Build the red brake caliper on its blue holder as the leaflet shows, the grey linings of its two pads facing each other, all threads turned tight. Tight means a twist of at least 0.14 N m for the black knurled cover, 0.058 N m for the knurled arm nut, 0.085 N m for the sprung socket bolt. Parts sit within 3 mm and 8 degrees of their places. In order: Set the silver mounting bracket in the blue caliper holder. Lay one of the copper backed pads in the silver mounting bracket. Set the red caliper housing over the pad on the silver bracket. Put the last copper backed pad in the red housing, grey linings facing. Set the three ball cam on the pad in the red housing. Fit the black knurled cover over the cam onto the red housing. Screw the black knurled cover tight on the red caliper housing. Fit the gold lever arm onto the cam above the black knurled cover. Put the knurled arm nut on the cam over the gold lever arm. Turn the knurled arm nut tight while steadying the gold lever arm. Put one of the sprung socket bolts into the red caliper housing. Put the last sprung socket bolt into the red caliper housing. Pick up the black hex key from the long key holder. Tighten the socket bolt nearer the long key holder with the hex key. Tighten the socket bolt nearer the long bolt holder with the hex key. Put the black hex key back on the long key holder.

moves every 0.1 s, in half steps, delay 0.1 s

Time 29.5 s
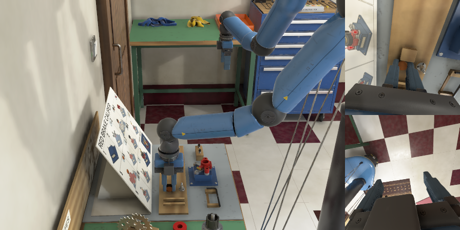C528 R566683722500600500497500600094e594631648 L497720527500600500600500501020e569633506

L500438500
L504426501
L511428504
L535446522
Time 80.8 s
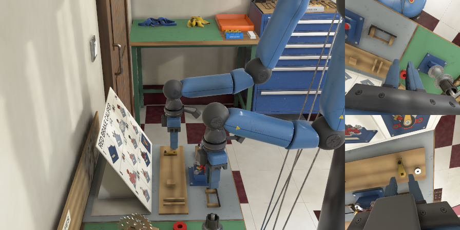C528 R502711582501600499499501600028e579640596 L530691495500600500527500404019e609645494

hold
hold
R500516498
R500532498
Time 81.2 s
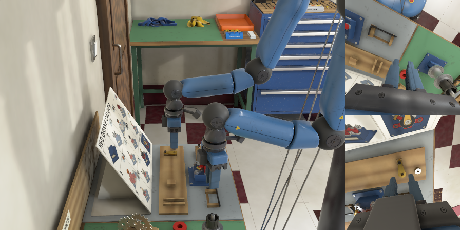C528 R502710582500600500499500600028e580640596 L530691495500600500527500404019e609645494

R502532500
R502526500
R500518500
R500512500
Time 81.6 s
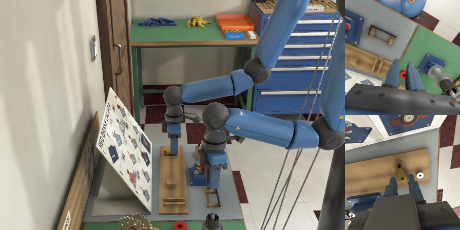C528 R502717582501600500499500600028e578639596 L530691495500600500527500404019e609645494

R500506500
hold
hold
hold
R500500500500500500472
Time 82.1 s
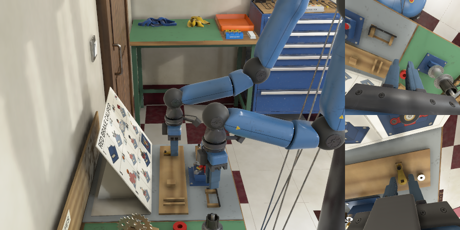C528 R502719582500600500499500600028e578639596 L530691495500600500527500404019e609645494

hold
hold
hold
hold
hold
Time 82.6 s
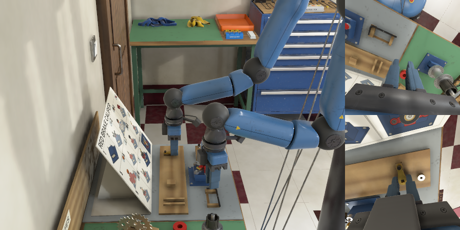C528 R502719582500600500499500600019e578639596 L530691495500600500527500404019e609645494

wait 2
R500468500
R500436500
R502424500
R505426497
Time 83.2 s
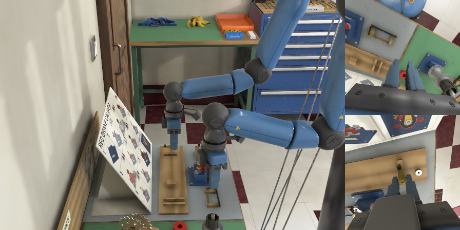C528 R502710582500600499499501600019e580640596 L530691495500600500527500404019e609645494

R513432486
R525444470
R543468449500502500500
R560490431500504500500
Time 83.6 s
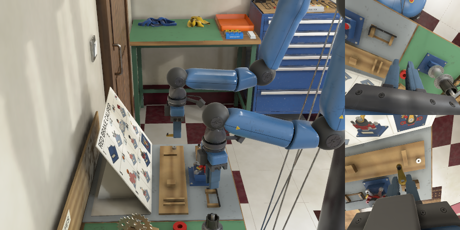C528 R506696577500600500499500600019e583641596 L530691495500600500527500404019e609645494

R566500422
R566502420498502498500
R566502422498504498500
R561504427
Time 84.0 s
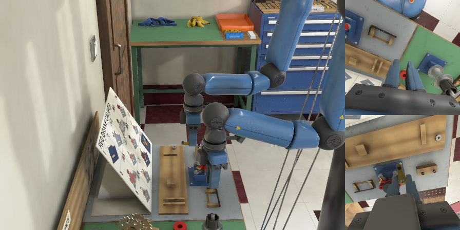C528 R519696562500600500501500600019e592643594 L530691495500600500527500404019e609645494

R546514443498502500500
R530522465
R515516484
hold
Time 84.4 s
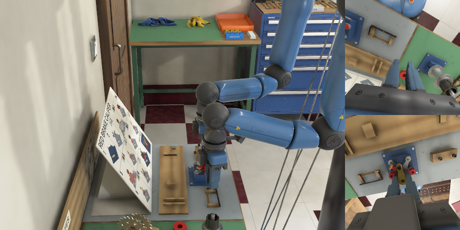C528 R530699549500600499503501600019e596644593 L530691495500600500527500404019e609645494

R500500500
hold
R500500500
R500510500500504500500
R500520502500506500500
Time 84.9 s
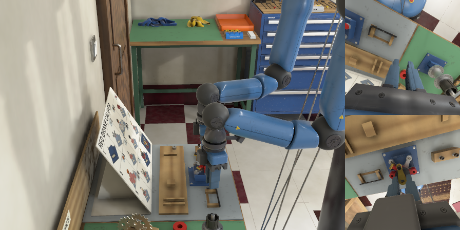C528 R530700549500600499504501600019e597644593 L530691495500600500527500404019e609645494

R500518502
R500512500
R500508500
R500508500
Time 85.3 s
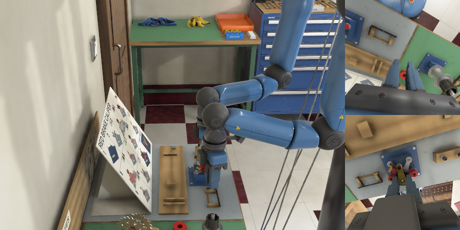C528 R530704549501600499506501600019e597644593 L530691495500600500527500404019e609645494

hold
hold
R500500500500502500510
R500500500500502500509
hold
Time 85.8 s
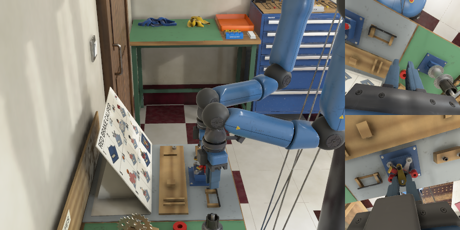C528 R530704549500600499507501600019e597644593 L530691495500600500527500404019e609645494

hold
hold
R500500500
hold
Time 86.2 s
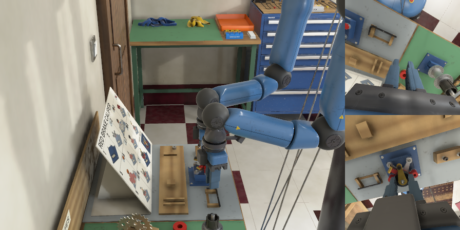C528 R530705549500600499507501600028e597644593 L530691495500600500527500404019e609645494

hold
R495472507
R486448520500500500495
R470462548
R455488574502500500500
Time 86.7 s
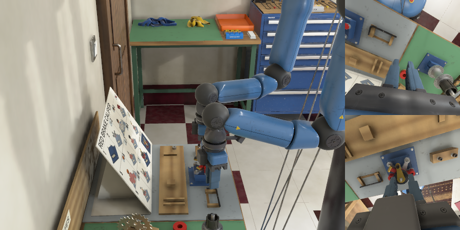C528 R528699551500600499507501600028e596644593 L530691495500600500527500404019e609645494

R447502586
R444510588
R447524586
R447534582
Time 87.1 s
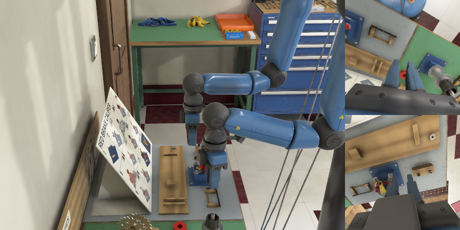C528 R517698569500600499507501600023e592643596 L530691495500600500527500404019e609645494

R452544577
R455548572
R461544560
R470534546
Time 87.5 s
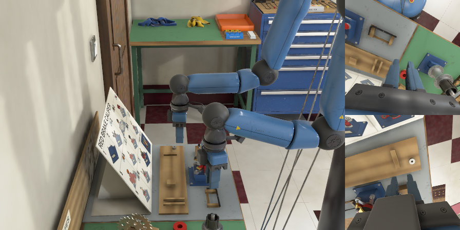C528 R506708587501600499507501600023e585641598 L530691495500600500527500404019e609645494

R486518524
R497504508
hold
hold
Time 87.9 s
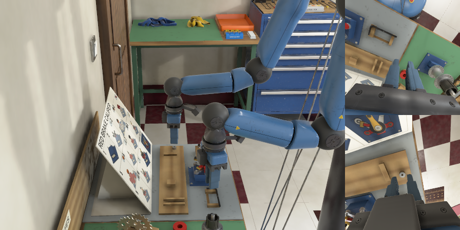C528 R502712593500600500507500600023e581640599 L530691495500600500527500404019e609645494

hold
hold
R498516500
R500532498
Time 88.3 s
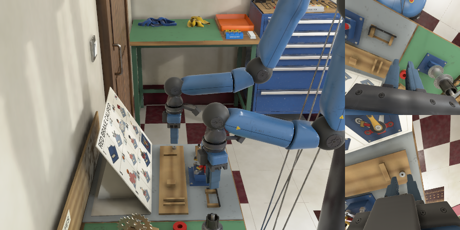C528 R502712593500600500507500600023e581640599 L530691495500600500527500404019e609645494

R500532498
R500526500
R500518500
R500514500
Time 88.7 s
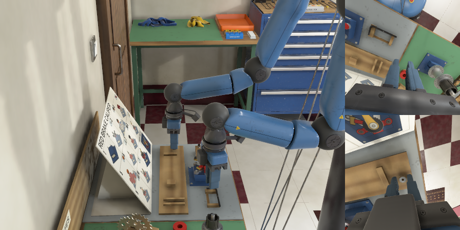C528 R502719593500600500507500600023e579640599 L530691495500600500527500404019e609645494

hold
hold
hold
R502500500500500500477
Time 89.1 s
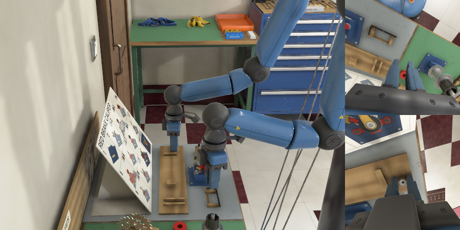C528 R502721593500600500507500600023e579639599 L530691495500600500527500404019e609645494

hold
hold
hold
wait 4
R500472500
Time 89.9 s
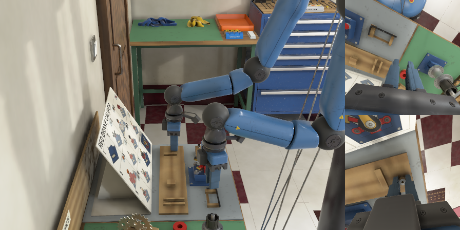C528 R502721593500600500507500600015e579640599 L530691495500600500527500404019e609645494

R503444496
R511436486
R519442469
R534460445
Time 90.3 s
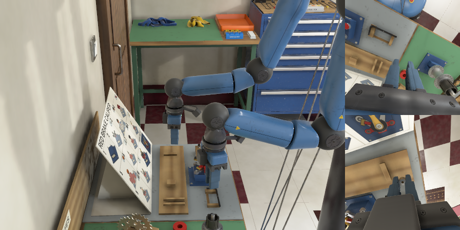C528 R503711591500600500507500600015e582641599 L530691495500600500527500404019e609645494

R545476428
R550482421
R550482419
R550482421
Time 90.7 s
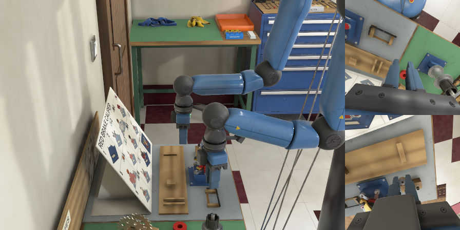C528 R512704577500600500507500600015e590643597 L530691495500600500527500404019e609645494

R550482423
R547482425
R547484427
R541488438
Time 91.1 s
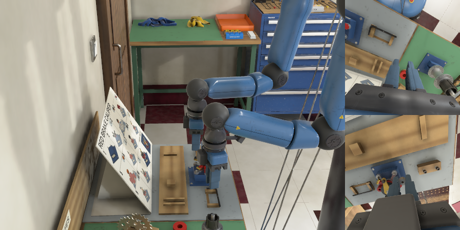C528 R523700560500600500507500600015e595644594 L530691495500600500527500404019e609645494

R530490454
R515494474
hold
hold
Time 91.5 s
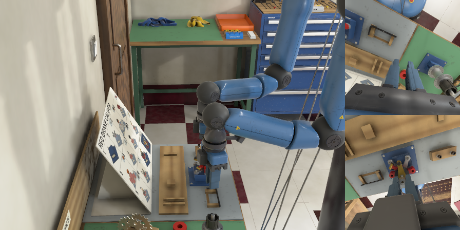C528 R530698549500600500507500600015e597644593 L530691495500600500527500404019e609645494

R500500502
hold
hold
R500506500
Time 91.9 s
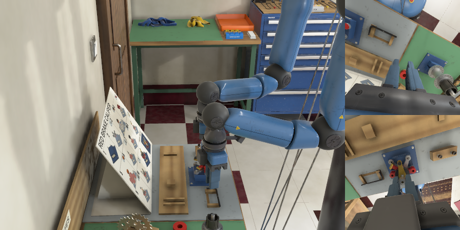C528 R530698549500600500507500600015e597644593 L530691495500600500527500404019e609645494

R500514500
R500514500
R500510500
R500506500
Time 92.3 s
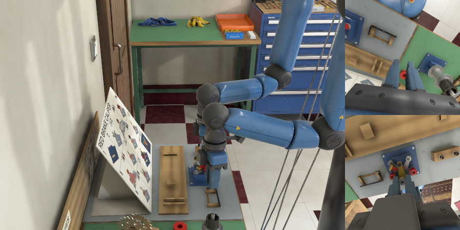C528 R529701549500600500507500600015e597644593 L530691495500600500527500404019e609645494

R502506500
R502506500
R500506500
hold
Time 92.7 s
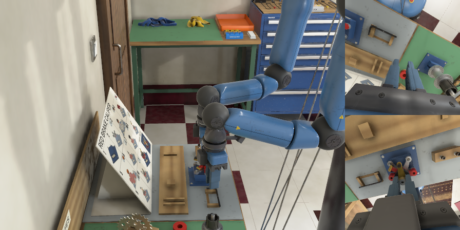C528 R530702549500600500507500600015e597644593 L530691495500600500527500404019e609645494

R500502500
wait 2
R500502500500498500510
R500502500500498500506
R500502500500500500500
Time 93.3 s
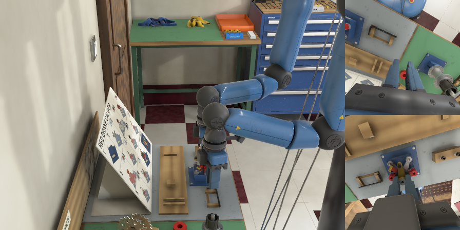C528 R530702549500600500506500600017e597644593 L530691495500600500527500404019e609645494

hold
hold
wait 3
R499472504490502500500 L500502526500472500503
R496450511475504502478 L499506553500444500500
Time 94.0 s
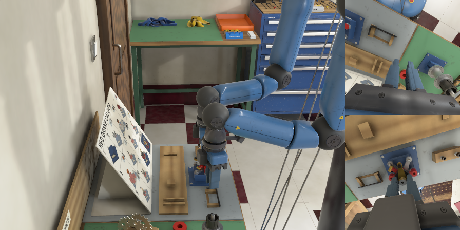C528 R530703549500600500506500600021e597644593 L530691495500600500527500404019e609645494

R492464523455506504500 L498506569500430500500
R490486533436510507500 L499506577500422500500
R488494536428512508500 L501506579500418500500
R486492536425512510500 L499508577502418500500
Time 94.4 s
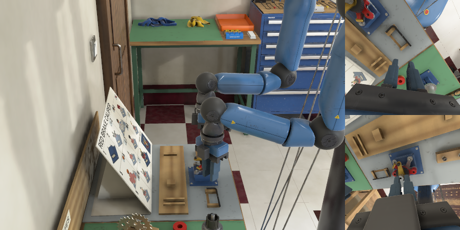C528 R528695554496594467511533594003e605645600 L530693509500600500570500429022e608645495

R486490536425512512500 L497508575502418500500
R486488536429512514500 L498508573502418500500
R484492536435510515500 L500508573502418500500
R487500530445508513500 L499508575500418500500
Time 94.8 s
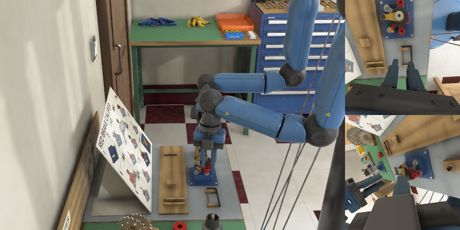C528 R525693562484562423513579560000e613645602 L530694526500600500599500484022e604645498

R490516509468506509500 L497506577500420500500
R492532485487502504500 L500508573502422500500
R489536458 L500506561502434500500
R486532441 L501504545502450500500
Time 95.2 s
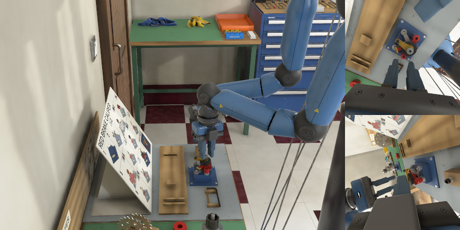C528 R522697564477537410509593536000e608645602 L530696543500600500590500543022e598644503

R489522447 L500502522500472500500
R492514462 L499500506500490500500
R494508475
R497506481
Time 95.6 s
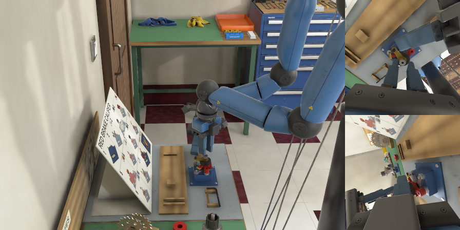C528 R520702554477537410509593536000e604645602 L529697549500600500577500564022e596643505

R500504490
hold
R500500500
hold
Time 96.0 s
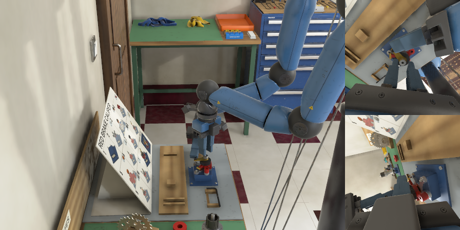C528 R519703551477537410509593536000e604645602 L530697549500600500577500564022e596643505

L502502500
L500514500
L500526500
L500524500
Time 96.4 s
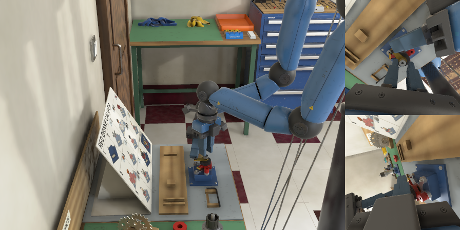C528 R519703551477537410509593536000e603645602 L530698549500600500577500564022e596643505

L500516500
L500508500
hold
hold
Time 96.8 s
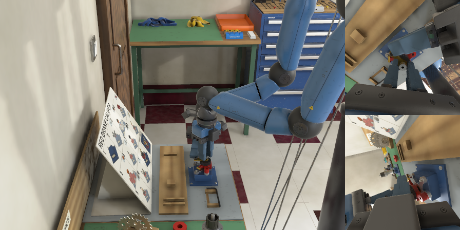C528 R519703551477537410509593536000e603645602 L530702549500600500577500564022e596643505

hold
L500500500500500500478
hold
hold
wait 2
